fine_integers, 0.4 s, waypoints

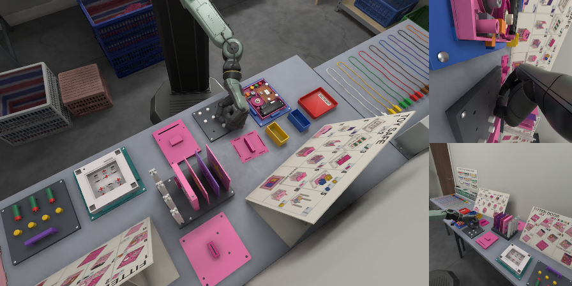R 549 133 20, 54 -60 -59, 74 67 0, 0, tips 22 43 129, 24 68 131, 8 53 79, -13 50 71. Base. Camera 988 53 770, -45 5 -89, 9 100 1
54937,13267,2000,9131,20453,-4640,0,2214,4324,12878,2444,6812,13055,837,5344,7939,-1349,5041,7068,0,0,0

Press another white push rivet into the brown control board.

54933,13263,1791,9134,20467,-4638,41,2234,4543,12781,2448,6654,12988,838,5287,7881,-1351,5038,7078,-2,-1,-1
